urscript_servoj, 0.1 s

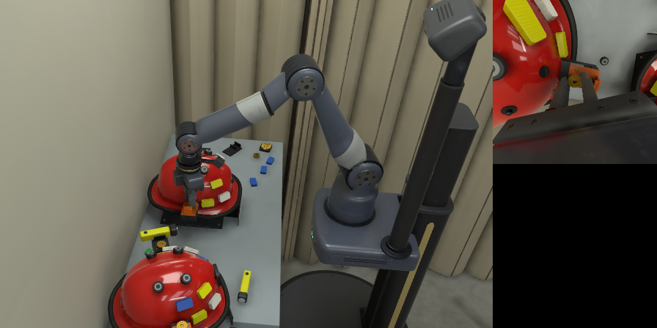R joints -11 40 76 0 64 -17, 552 100 153, 0 0 -100, -48 88 0, 23. Torso joints 495. Base. Camera 362 1166 1125, 2 -79 -61, -100 -7 5
servoj([-0.2007, 0.6957, 1.3206, -0.0023, 1.1227, -0.2955])
rq_move(202)
set_torso([0.495])
set_base([0.000, 0.000, 0.0000])

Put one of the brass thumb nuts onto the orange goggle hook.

servoj([-0.1978, 0.6970, 1.3205, 0.0062, 1.1228, 0.1690])
rq_move(252)
set_base([0.000, 0.000, 0.0003])
